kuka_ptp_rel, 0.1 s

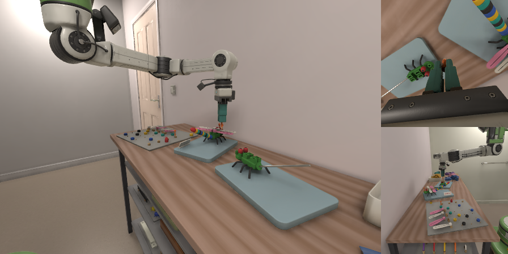R joints -17 82 89 84 -82 -91 -35, 801 -237 192, 0 0 -100, 51 86 0, 10. Torso joints 516. Base. Camera 306 -750 325, 54 81 -23, 83 -55 -1

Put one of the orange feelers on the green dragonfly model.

PTP_REL {A1 3.31, A2 -0.41, A3 0.22, A4 -3.63, A5 0.27, A6 0.71, A7 0.50}
GRIP(6.4)
